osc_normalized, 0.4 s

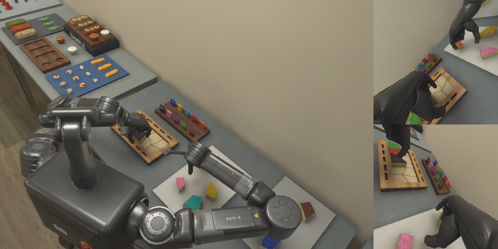R 380 -154 79, 0 0 -100, 92 39 0, 46, tips 15 5 124, 15 88 126, 6 44 74, -10 40 66, -21 39 60. L 359 74 119, 0 1 -100, -86 52 1, 32, tips 15 -14 125, 15 -79 126, 6 -44 75, -10 -40 67, -21 -39 60. Base. Camera -225 -393 986, 63 28 -73, 47 -88 6

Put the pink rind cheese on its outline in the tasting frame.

[-0.196, -0.680, -0.004, 0.006, -0.005, 0.431, 0.03, 0.000, 0.000, 0.000, 0.000, 0.000, 0.000, 0.000, 0.000, 0.000, 0.000, 0.000, 0.000, 0.000, 0.000, 0.000, -0.160, -0.732, -0.104, -0.001, -0.002, -0.171, 0.35, 0.000, 0.000, 0.000, 0.000, 0.000, 0.000, 0.000, 0.000, 0.000, 0.000, 0.000, 0.000, 0.000, 0.000, 0.000, 0.000, 0.000, 0.000]
